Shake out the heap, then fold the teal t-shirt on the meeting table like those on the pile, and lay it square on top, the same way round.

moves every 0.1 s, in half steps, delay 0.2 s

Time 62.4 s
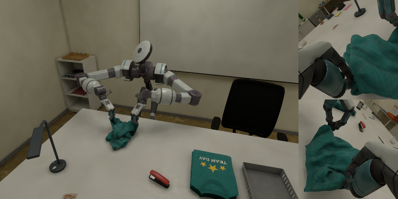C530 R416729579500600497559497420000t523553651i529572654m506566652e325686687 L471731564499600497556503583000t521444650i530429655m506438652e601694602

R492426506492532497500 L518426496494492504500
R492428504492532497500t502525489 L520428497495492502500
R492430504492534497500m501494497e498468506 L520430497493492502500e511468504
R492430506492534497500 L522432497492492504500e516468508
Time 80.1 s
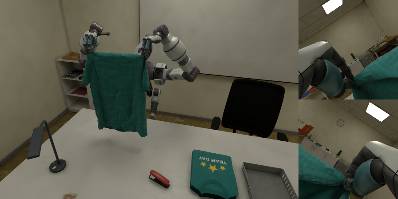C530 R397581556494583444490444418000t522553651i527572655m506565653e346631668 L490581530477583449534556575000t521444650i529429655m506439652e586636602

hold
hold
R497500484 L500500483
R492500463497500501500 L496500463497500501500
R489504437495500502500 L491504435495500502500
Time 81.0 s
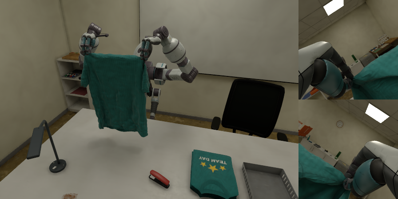C530 R395582545493581442491442419000t522553651i527572655m506565653e349632663 L489582519476581447533559574000t521444650i529429655m506439652e582637599

R480508419489502500500e526510463 L484506418492500504500
R479510414489502500500e527510465 L482510413490500503500
R477514409491500501500 L481514409490498503500
R473516403491500501500 L477516403492498504500
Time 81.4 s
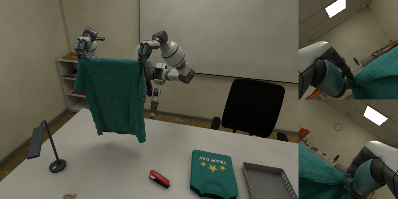C530 R391583525493578437490437423000t522553651i527572655m506565653e356634654 L485583499474578443532563571000t521444650i529429655m506439652e573639595

R470518398491500501500 L473518397492500504500
R468522399490500503500e548506455 L470522398490500503500e434502483
R470526405490502503500e546506459 L472526405490500503500e438502489
R474528423489502500500e535512466 L477528422490498505500e450506486
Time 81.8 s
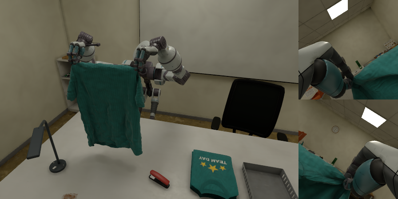C530 R387586507493575434491434425000t522553651i527572655m506565653e363636646 L481586481472575440531566569000t521444650i529429655m506439652e563639592

R482532443491502501500 L483530441
R489538471 L492538469
R496546494499500502500 L498546495498500499500
R503562516504500499500 L505564515503500499500
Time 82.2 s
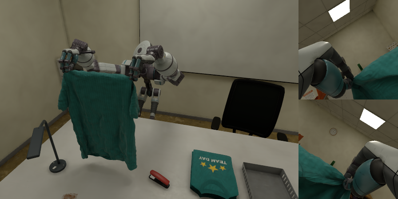C530 R382592490492572431491430429000t522553651i527572655m506565653e372637639 L476593464471572437529570566000t521444650i529429655m506439652e552640590

R507576528507500498500 L509576529507500498500
R511588536509500499500e441550530 L513588536510500497500e566552500
R510590538509500499500e444546533 L512590538510500495500e568550505
R511584540510498497500e451542531 L511586540510502495500e563544503
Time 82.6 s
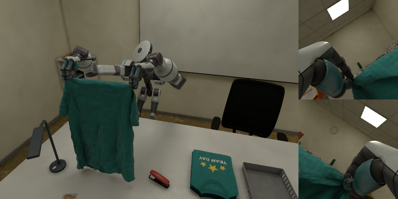C530 R382605492492573432491432428000t522553651i527572655m506565653e365646641 L476605465472573438529569567000t521444650i529429655m506439652e559650588

R511580542511498498500 L511578542510502497500
R512574543511498498500 L512574543510502497500
R513568541509498499500 L513566541508502496500
R507542528 L510544527
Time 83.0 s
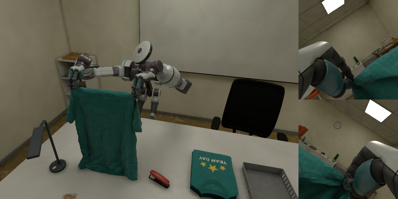C530 R384623500492577437491436424000t522553651i527572655m506565653e354655647 L478623474474577442532564570000t521444650i529429655m506439652e572660590

R502516511
hold
R500500500503500499500
hold
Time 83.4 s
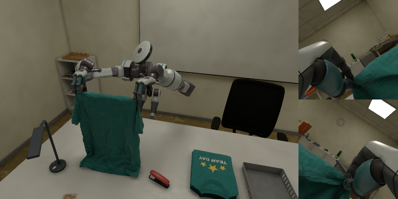C530 R386632505493579439491439422000t522553651i527572655m506565653e349661651 L480633479475579444533561572000t521444650i529429655m506439652e579666591

hold
hold
hold
R499498502 L501498503
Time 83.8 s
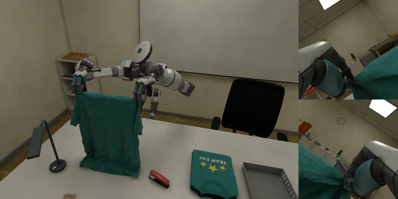C530 R386632505493580440491440421000t522553651i527572655m506565653e349661651 L480633479475579445533561572000t521444650i529429655m506439652e578665591

R501496504 L502496505
hold
hold
hold
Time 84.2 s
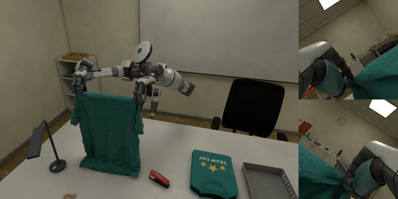C530 R386632506493580440491440421000t522553651i527572655m506565653e349660651 L480632480475579445533561572000t521444650i529429655m506439652e579665591

hold
hold
hold
R505528521503498499500e484508516 L506528519504502499500
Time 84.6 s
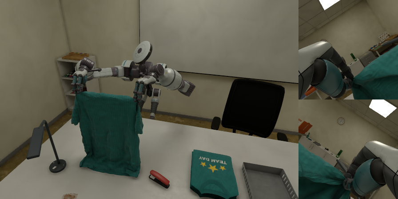C530 R386632506493580440491440421000t522553651i527572655m506565653e349660651 L480632480475579445533561572000t521444650i529429655m506439652e579665591

R509556539506498500500e468522531 L512556538508502496500
R512572551509498499500e463530538 L516572550508502496500e548536515
R515574552509498499500e466534535 L514576551508502496500e547536517
R515562552507498498500e468526537 L514562551507502498500e550524522
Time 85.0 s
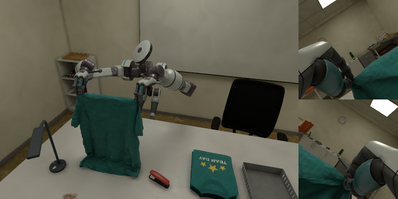C530 R387637510494581441492441420000t522553651i527572655m506565653e346662654 L481637484475581447534559573000t521444650i529429655m506439652e583667592

R516570557509498499500e470530536 L516570557508502496500e548528521
R516568557509498499500e473528535 L516568557508502494500
R516568557509498499500e475522536 L516568557510502495500
R516568557511498498500 L516568557510502497500
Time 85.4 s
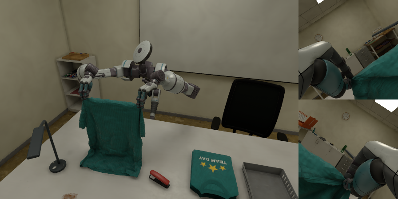C530 R390652521495584445492445417000t522553651i527572655m506565653e339669662 L484652495476584451536555575000t521444650i529429655m506439652e593674597

R516566557511498498500 L516568557510502497500
R518564557509498499500 L516568557510502497500
R518564557509498499500 L515566558510502497500
R515564558509498499500e481516536 L517564559508502494500
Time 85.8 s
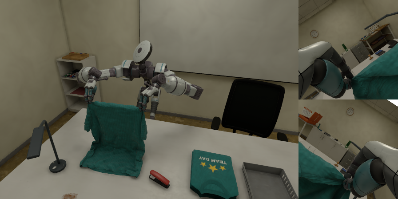C530 R393666533496587451493450413000t522553651i527572655m506565653e334675670 L487666507478587455538550578000t521444650i529429655m506439652e602680602

R515564558511498500500e480514538 L518564557508502494500
R514564556511496500500e484514534 L516562557510504495500
R516562557513496498500 L516564557512506496500
R516562557513496498500 L516564557513506494500e536506530
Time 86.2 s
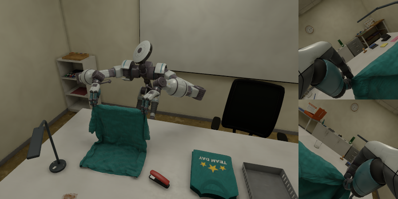C530 R397679545497589455494455411000t522553651i527572655m506565653e329679678 L491679519480589460541545580000t521444650i529429655m506439652e610684608

R516562557513494498500 L515564558511504493500e534504529
R517562559513494500500 L515558560510504495500
R517560561513496500500 L517560559510506495500
R517558559513496498500 L519560560511506493500
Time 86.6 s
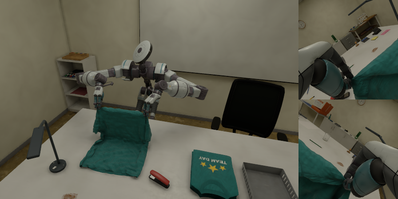C530 R400693557499593463497463407000t522553651i527572655m506565653e326682685 L494693531482593467545537581000t521444650i529429655m506439652e618686614

R516556557511494498500e491508533 L518558557511506493500
R514546550509496499500e489504530 L512546549510504495500
R510532538506498500500 L509532535508502496500
R506518519504498499500 L506518519
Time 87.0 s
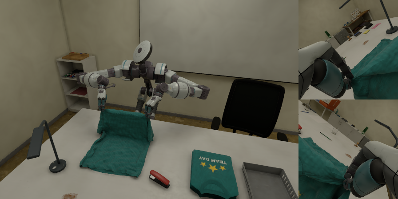C530 R404705570500595470500470405000t522553651i527572655m506565653e323686692 L498705544485595474549530582000t521444650i529429655m506439652e624688620

hold
hold
R498498499502500501500
hold
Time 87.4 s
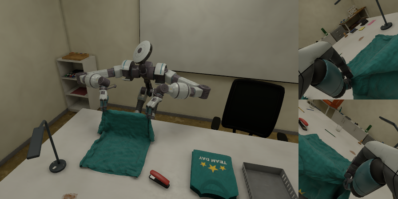C530 R405710575501596473501473404000t522553651i527572655m506565653e322686695 L499710549486596477550527582000t521444650i529429655m506439652e626689623

R500500500
hold
hold
hold
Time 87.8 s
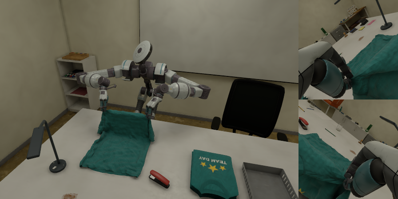C530 R405710575500596473501473404000t522553651i527572655m506565653e323686694 L499710549486596477550527582000t521444650i529429655m506439652e626689623

R500500500
hold
hold
hold
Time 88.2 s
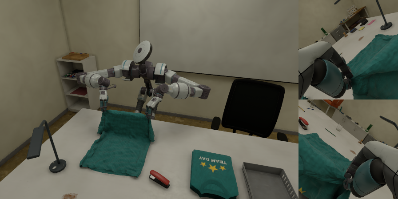C530 R405710575500596473501473404000t522553651i527572655m506565653e323686694 L499710549486596477550527582000t521444650i529429655m506439652e626689622

hold
R500500500
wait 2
R503510510502498501500 L503510510503502499500
R505522521504498499500 L507522522505504498500
R509536535506496500500 L511536536506506496500
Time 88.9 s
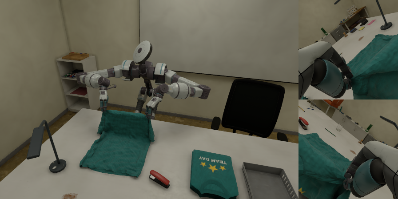C530 R405710575500596473501473404000t522553651i527572655m506565653e323686694 L499710549486596477550527582000t521444650i529429655m506439652e626689622

R514544545508494501500 L512544543506506496500e521498524
R514550550510494501500 L514548550508506496500e522496527
R516548550511494500500 L514548550508506494500
R515548552511494500500 L515548552508506494500
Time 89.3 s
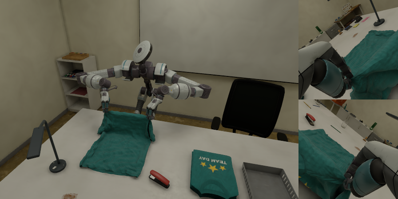C530 R407718583501598478504478403000t522553651i527572655m506565653e322688698 L501718557488598482554522581000t521444650i529429655m506439652e629689626

R515544552511492500500 L514544551508506494500
R515542552511492500500e496498524 L515542552508506494500
R515540554511494500500 L515540554511506493500
R517536559514494503500 L517538561512508491500
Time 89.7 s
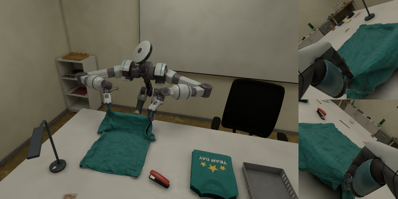C530 R411729595502599486510486401000t522553651i527572655m506565653e320690705 L505728569491599488559515580000t521444650i529429655m506439652e635690633

R519536566518492502500 L518536568515508488500
R521530571518492502500 L519532572515508488500
R523528574520492503500 L519528572515508488500
R522530569520492503500e498496506 L520528571515508488500
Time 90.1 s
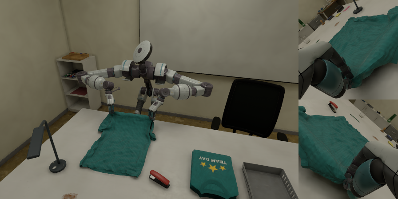C530 R414735607501600495514495401000t522553651i527572655m506565653e319690708 L508735581497600496563505577000t521444650i529429655m506439652e637689636

R520532562520492503500 L516532563515508486500
R516536546518492502500 L511538546515508486500e498498495
R508542526516492502500 L507542528515508488500
R502552507510494501500 L502550507508506494500
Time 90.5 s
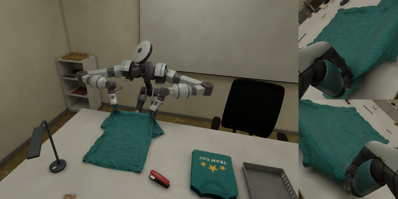C530 R418741622498600508520508402000t522553651i527572655m506565653e319690710 L512741596506600506567492574000t521444650i529429655m506439652e639689639

R498558495502498501500 L498558493502502501500
R496552488 L496554486497500503500
R496542486496500499500 L496542486
R497524490 L497522490
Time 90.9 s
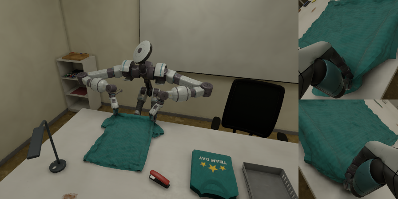C530 R418752623497599513522514404000t522553651i527572655m506565653e320694709 L512752597509599510569486571000t521444650i529429655m506439652e638691638

R498510495 L499508496
hold
hold
hold
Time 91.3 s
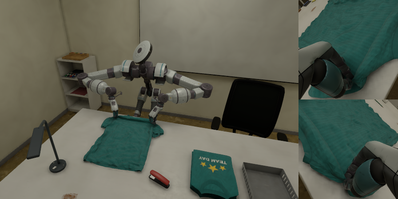C530 R418757621498599512523512403000t522553651i527572655m506565653e320696709 L512756595508599509569488571000t521444650i529429655m506439652e638693638

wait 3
Rt502518492i502483493m500497498 Lt503485493i500517493m500500499
Rt500498499i503498498m500509501 Lt502505500i500502497m500490501
Rt499481502i503511500m500516501 Lt501522503i500488499m500484502
Rt498476502i501514500m500517501 Lt500526504i499485500m500479503
Rt499478502i501514501m500514501 Lt499521503i500485502m500484502
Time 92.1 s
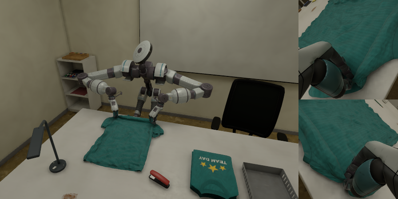C530 R418757621498599512523512403000t523553651i528572654m506567653e320696709 L512756595508599509569488571000t521445649i530429654m506436651e638693638

Rt500490501i500506500m500507501 Lt499509501i500494501
Rt500498500i500501500 Lt500502500
Rt500501500
hold
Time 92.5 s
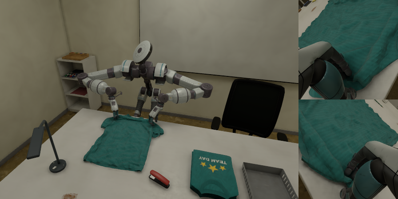C530 R418757621498599512523512403036t521529653i530586654m506586654e320696709 L512756595508599509569488571035t521470653i530414655m506415654e638693638

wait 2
R500482500t500499500i500501500m500501500 L500484500t500501500i500499500m500499500
R499464497500498500500t500498500i500502500m500502500e496480499 L501464498499502502500t500502500m500498500
R497442497498496499500t500496500i500504500m500503500e495470502 L501442496497504501500t500504500i500497500m500496500
R495430496498494499500t500498500i500502500m500501500e494468504 L503430497499506502500t500502500i500499500m500499500
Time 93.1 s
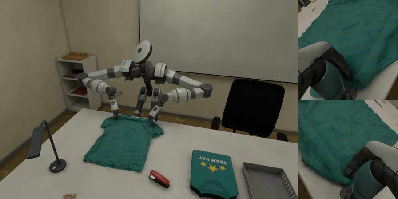C530 R418754621498599512523512403036t521530653i530586654m506587655e320696709 L512754595508599509569488571036t521470653i530414655m506414654e638693638

R492428497498494499500t500496500i500504500m500504500e495470507 L504428495499506502500t500504500i500496500m500496500
R490436499498494499500t500498500i500501500m500502500 L505436491499506502500t500501500i500498500m500499500
R485444501498492499500t500497500i500503500m500503500 L510444491499508502500t500504500i500496500m500496500
R480448502498492499500i500501500 L515448488499510502500t500501500i500499500m500499500
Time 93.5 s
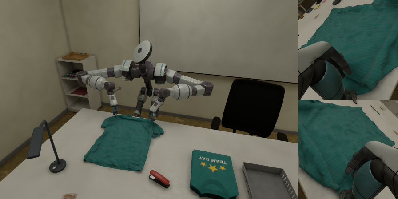C530 R417741621498599510527510404043t521526653i530590654m506590655e319690710 L513740594507599507572490568043t521474653i530410655m506410654e639688639

R476452502498492499500t500498500i500502500m500502500 L524452487499510502500t500503500i500498500m500498500
R469452504498492499500 L529452483499508502500
R460454505500490500500t500498500i500502500m500502500 L538454482500508500500i500498500m500498500
R452456504500490500500 L543456479500508500500
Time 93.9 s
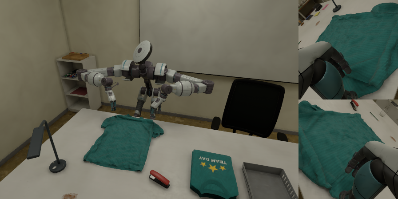C530 R413730621498600508532508406048t521524653i530592654m506592655e318686715 L516730592506600506577491564048t521476653i530408655m506408655e641685642

R446458504498492499500 L553458476499508502500t500501500
R440460506498492499500t501498500i500501500m500501500 L558460474499510502500t500502500i500499500m500499500
R435464511498492499500 L565464472499510502500
R426466510498490499500i500501500m500501500 L570468470500508500500i500499500m500499500
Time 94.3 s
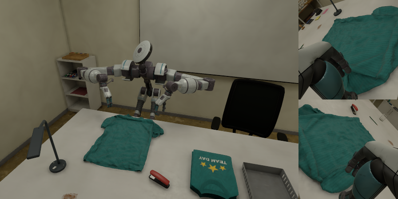C530 R402721622497600507539507408051t521522653i530594654m506594655e317682724 L526721587506600505580493559051t521477653i530406655m506406655e645681649

R422472511501490498500t500499500i500501500 L577470468500508500500i500499500m500499500
R416474510500492500500i500501500m500501500 L582474467500508500500t501501500i500499500m500499500
R411480511500492500500i500501500 L587480465499510502500i500499500m500499500
R411484513498492499500t500499500i500501500m500501500 L589484466499510502500t500501500i500499500m500499500
